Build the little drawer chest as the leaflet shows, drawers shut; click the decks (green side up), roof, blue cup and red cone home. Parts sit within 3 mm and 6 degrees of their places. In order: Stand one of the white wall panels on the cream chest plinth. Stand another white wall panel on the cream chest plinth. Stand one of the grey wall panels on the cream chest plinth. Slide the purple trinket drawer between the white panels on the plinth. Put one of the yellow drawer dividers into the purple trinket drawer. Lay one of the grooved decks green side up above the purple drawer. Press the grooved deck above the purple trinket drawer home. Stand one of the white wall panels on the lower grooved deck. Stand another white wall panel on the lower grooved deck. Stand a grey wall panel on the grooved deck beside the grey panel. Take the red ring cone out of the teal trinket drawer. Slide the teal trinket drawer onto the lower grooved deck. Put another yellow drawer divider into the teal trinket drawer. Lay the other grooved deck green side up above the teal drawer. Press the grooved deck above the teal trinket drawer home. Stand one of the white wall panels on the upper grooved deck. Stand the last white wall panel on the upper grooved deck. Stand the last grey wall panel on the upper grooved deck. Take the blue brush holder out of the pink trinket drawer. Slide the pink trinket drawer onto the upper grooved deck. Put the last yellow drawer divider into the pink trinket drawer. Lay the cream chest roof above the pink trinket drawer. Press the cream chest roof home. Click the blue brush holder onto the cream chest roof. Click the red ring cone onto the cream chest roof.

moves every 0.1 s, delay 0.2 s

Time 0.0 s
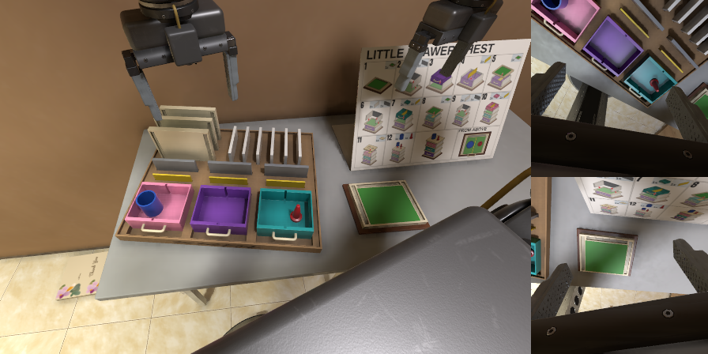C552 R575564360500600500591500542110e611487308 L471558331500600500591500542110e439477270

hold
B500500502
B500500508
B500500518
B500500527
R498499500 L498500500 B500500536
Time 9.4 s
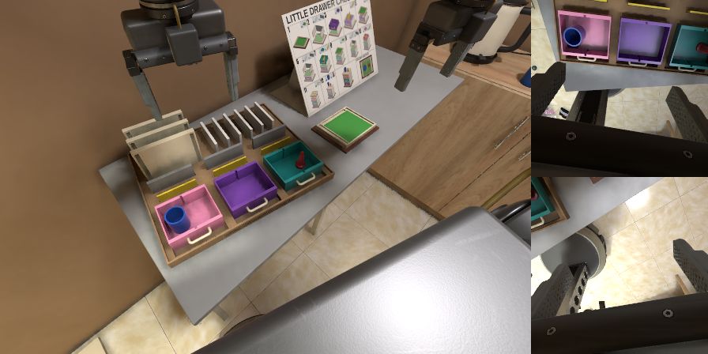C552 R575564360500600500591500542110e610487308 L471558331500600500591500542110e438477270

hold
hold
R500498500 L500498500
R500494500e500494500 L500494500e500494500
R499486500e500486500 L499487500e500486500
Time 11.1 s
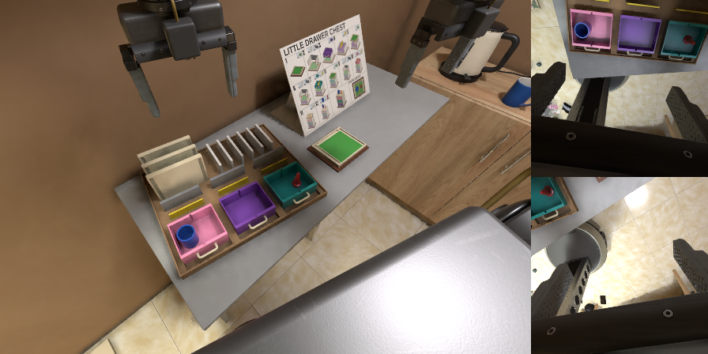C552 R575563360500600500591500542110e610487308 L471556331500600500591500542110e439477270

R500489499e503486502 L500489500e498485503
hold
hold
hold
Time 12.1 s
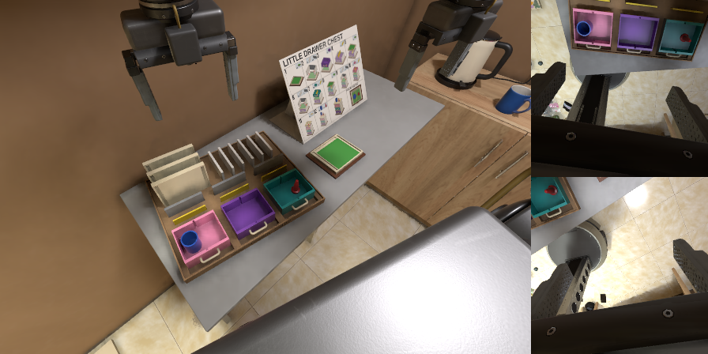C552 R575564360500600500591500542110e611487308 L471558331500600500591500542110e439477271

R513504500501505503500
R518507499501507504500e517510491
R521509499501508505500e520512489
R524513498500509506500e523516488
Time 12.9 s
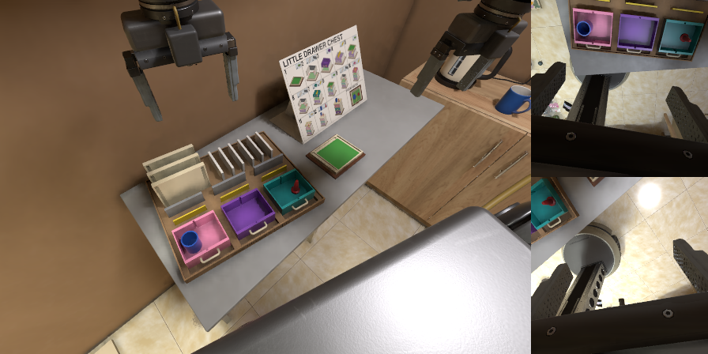C552 R588571359489599502596510526110e626499301 L471558331500600500591500542110e439477271

R515538495497510510500
R508543496496509510500
R501547496496507510500e520551501 L499500500
R492550497495505510500e516554506
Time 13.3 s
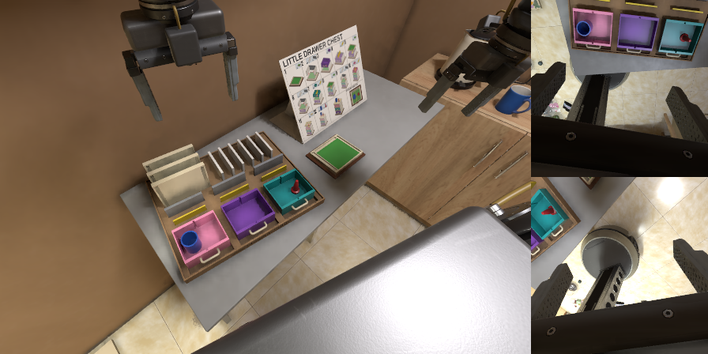C552 R595585357475597501596524512110e636515298 L471558331500600500591500542110e438477271

R483550498495503510500e510555511
R474550500494501510500e504553517
R464549501494499509500e498553523
R457545503494497507500e490548530
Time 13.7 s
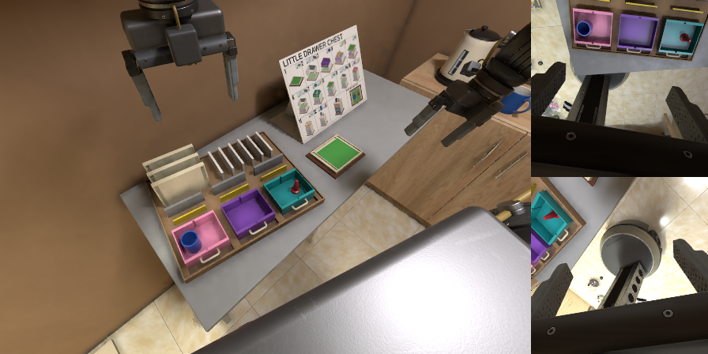C552 R592604356462592497592538504110e641537302 L471558331500600500591500542110e438477271

R452541504495494505500e484544533
R450535505497492503500e479536536 Le499500500
R448530506498491501500e474528539
R449523508499490499500e469518541
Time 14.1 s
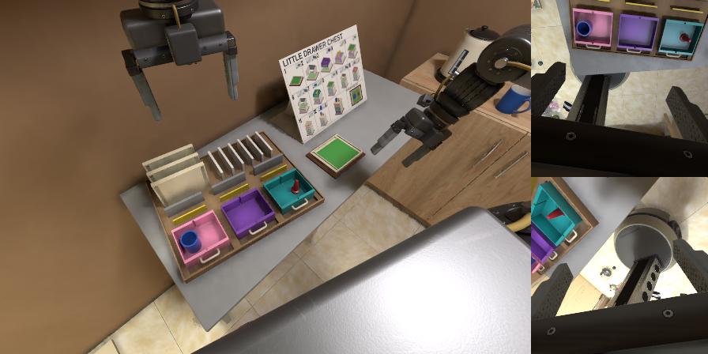C552 R577620357454588489588547504110e637551311 L471558331500600500591500542110e438477270

R451518508500488497500e465511541
R454513509502488496500e464504539
R459509510503488494500e462498537
R465505511505488492500e462491534
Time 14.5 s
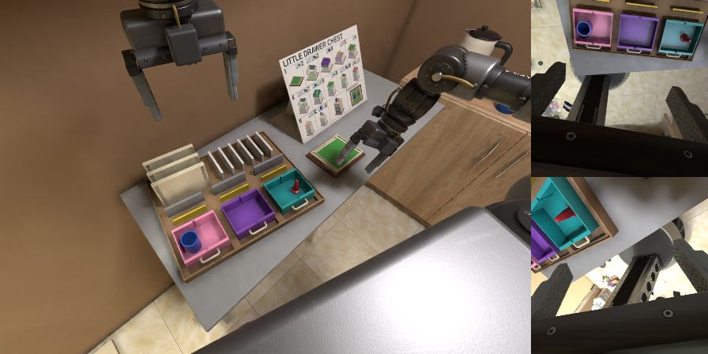C552 R557631360457588480587547516110e625559327 L471558331500600500591500542110e438477271

R470500513506489491500e462484531
R477497515507490490500e464480526
R482494517508491490500e466475524
R487492518509491489500e467474520
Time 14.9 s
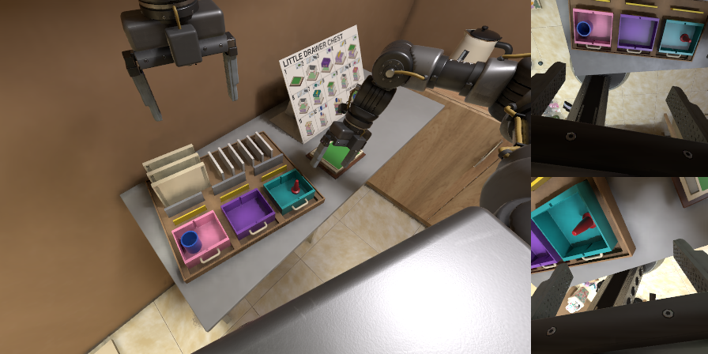C552 R542633365471593480587535534110e607555343 L471558331500600500591500542110e439478270

R490489518509493490500e471472515
R494489517508494490500e474474512
R497487517508495491500e476476509
R499487516507496492500e479478507
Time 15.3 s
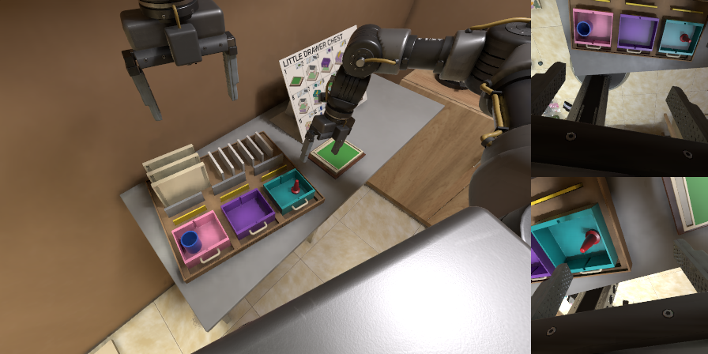C552 R537629372486598488586518547110e595543350 L471558331500600500591500542110e439477270

R500490514506497493500e485480504
R501490511505498494500e486484503
R501492508504498496500e492487501
R501495505503499498500
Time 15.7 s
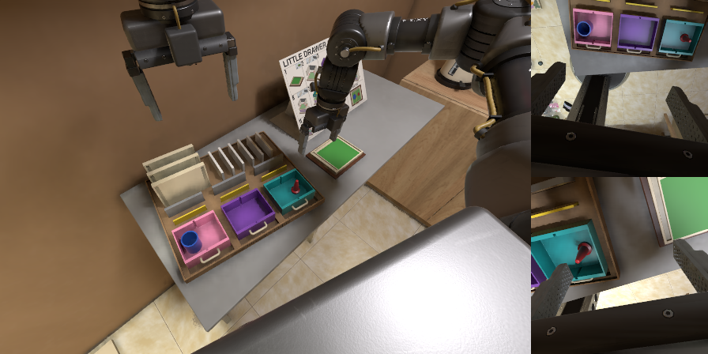C552 R536626378496600496585506552110e589538352 L471558331500600500591500542110e439477271

hold
hold
hold
R499495500500500499460 L499496500502500499500
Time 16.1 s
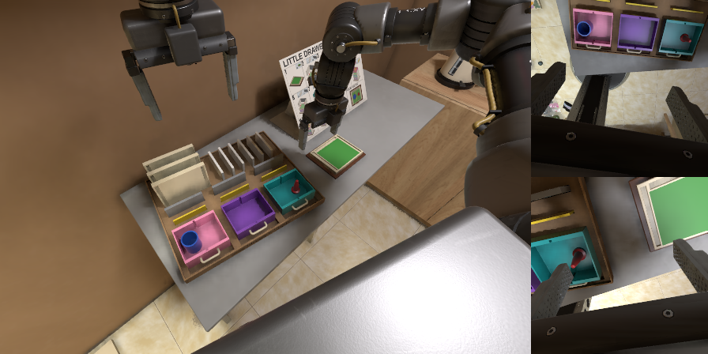C552 R537623380499600500584500554110e587534352 L471558331500600500591500542110e439477271

R497490501500500499460e495490500 L498491499504499499500
R489490505500500500460e486486502 L493487496507498498500
R480494510500500500460e477489505 L486487493510496497460
R469503516500500500460 L477494489513493496460
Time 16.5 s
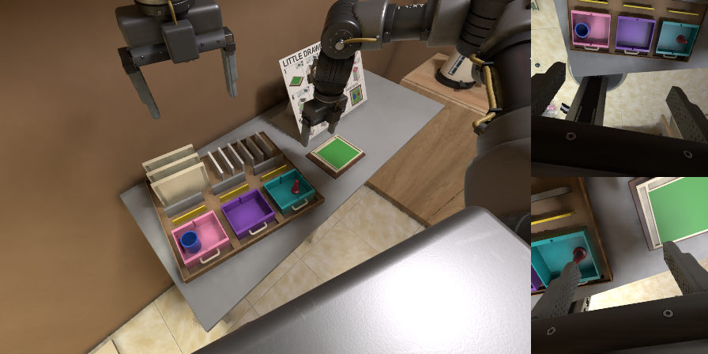C552 R535621381500600500584500554076e584532352 L470556331501600505590497543110e435475268

R461511521500500500463 L471500487515491496460
R456518524 L469504486516491496460
R455519525 L470504487517491496460
R456519525 L471504486518491496460
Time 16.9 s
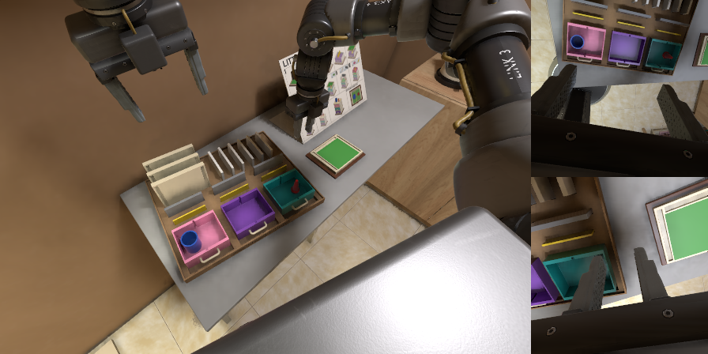C552 R524623388500600500584500554026e574532356 L462554327504598522586485549081e422472262

R457518524 L469504484517490496466e464497470
R462516521 L462505479512489498500
R466515518 L454507473505487499500
R476518514 L450509470501485499500e464506474
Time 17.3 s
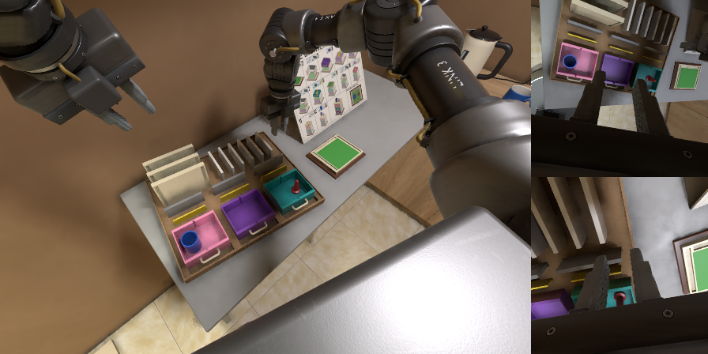C552 R505631398500600499584500554024e546540359 L447556320504589546576468556026e402470248

R485523509 L447510469500484499500e461511475
R495521504 L447510469500484500500e463512475
R499516501 L448510468499484501500e463516476
R500508501 L448510467499484502500e465516474
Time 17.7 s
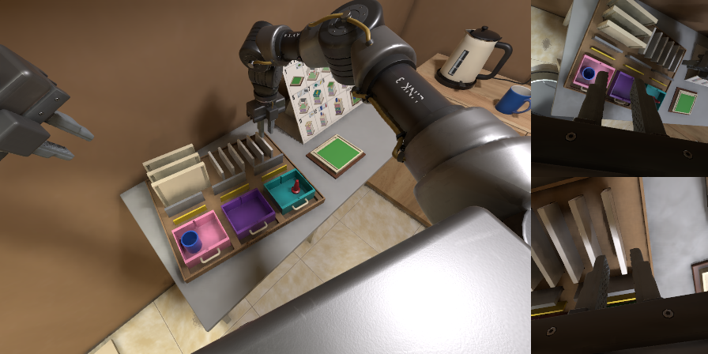C552 R498639402500600499584500554024e535548357 L427560308496588547563465569026e388474237

L448509468498484501500
L449509469495484500500e469520476
R500500499500500499500 L453509470492485499500e472521479
L458510471488487497500e476519481
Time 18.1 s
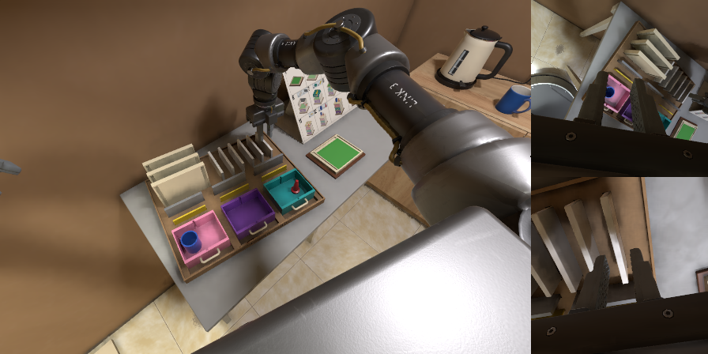C552 R498641403500600500584500554024e534549357 L407564296486589543547467582026e374481227

L462509473485488495500e482516483
L464508473483488493500e484516485
L465508473484488492500e485516486
L465508473485488491500e486516486
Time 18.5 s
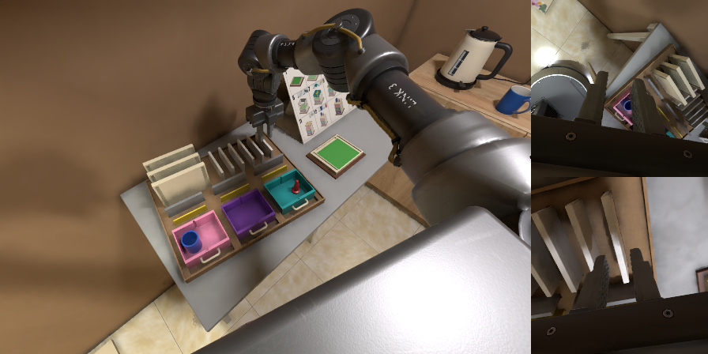C552 R498642402501600500584499554024e534549357 L391567285486596524530481593026e365489219

R500499500 L465508474486489491500e488514487
L469511477489490492500e491511489
L476514481491492493500
L486515489494495496500
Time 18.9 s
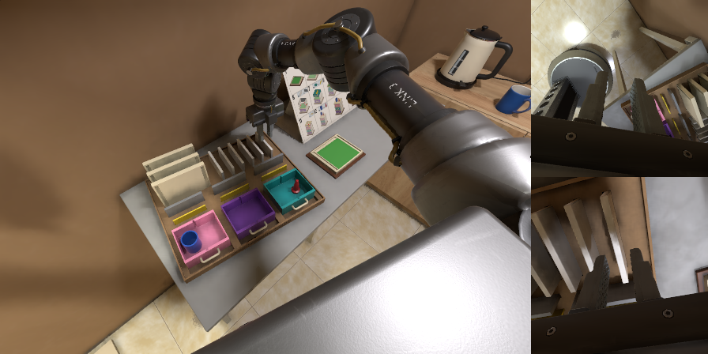C552 R498641402501600500584499553024e534549357 L378571275496600505514496599026e360494213

L494514495
L499509499500499500500
L500504500
hold
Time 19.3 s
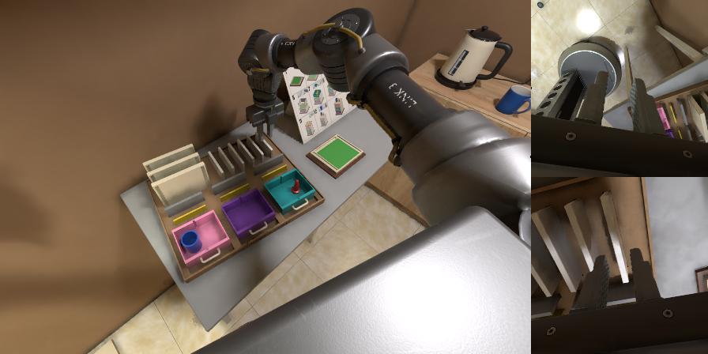C552 R498641402501600500584499553024e534549357 L374576272500600500510500600026e358498213

hold
hold
hold
L501500501
R501500500
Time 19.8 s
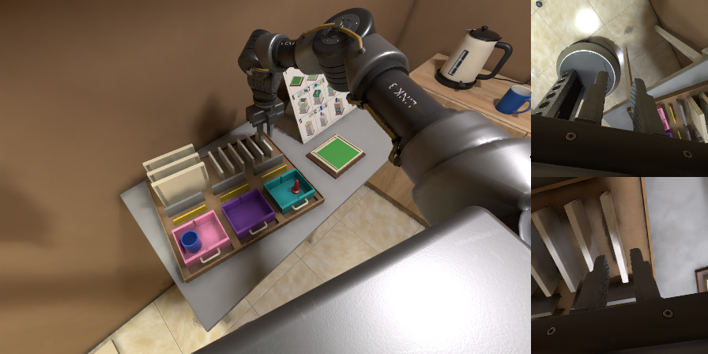C552 R498641402501600500584499553024e534549357 L373577272500600500509500600026e357498213

hold
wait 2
R499505499
R499511499500500501500
R499519498
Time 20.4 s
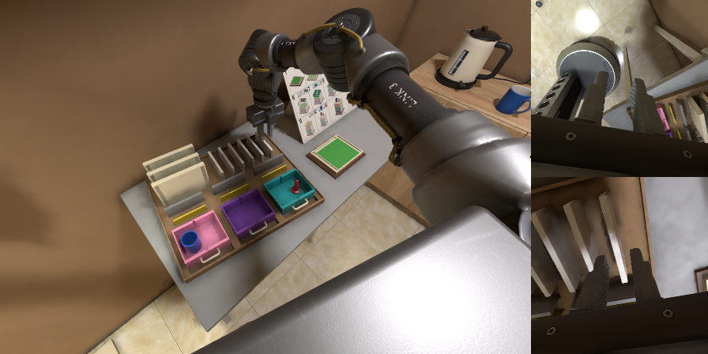C552 R498641402501600500584499553024e534550357 L374577272500600500509500600026e357498213

R500522500
R500521499
R500515500
R500509500
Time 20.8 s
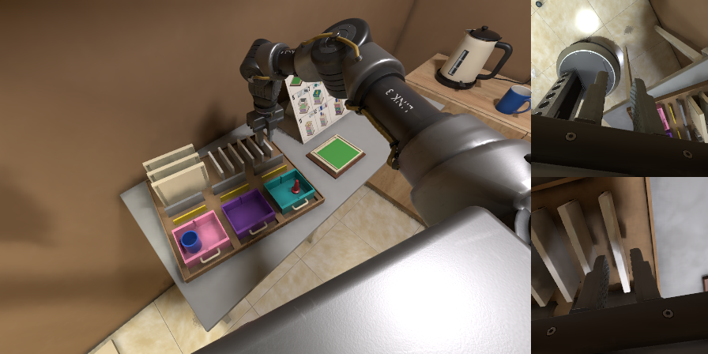C552 R498649402500600500584500554024e533555357 L374577272500600500509500600026e357498213

hold
hold
R500499500500500500476
hold
